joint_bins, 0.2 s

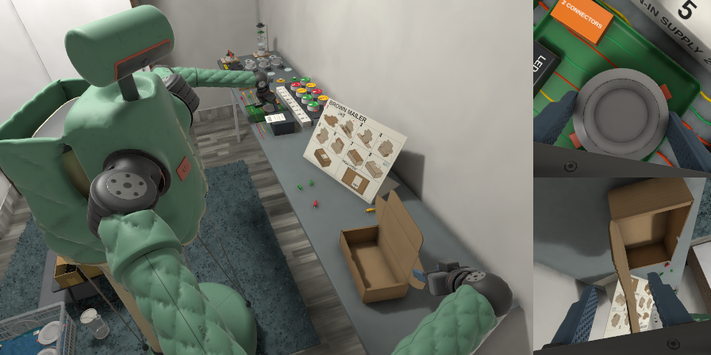R joints 64 53 -67 93 116 -72 -68, 801 -231 209, -11 71 -70, -99 -15 0, 56. L joints 118 119 -129 92 66 -59 -151, 367 985 40, 24 25 -94, 71 -70 0, 94. Torso joints 737. Base. Camera 424 -737 989, -5 76 -65, 100 2 -5

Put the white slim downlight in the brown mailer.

128 128 128 128 128 128 128 129 126 131 143 134 130 115 124 208 128 128 128 128
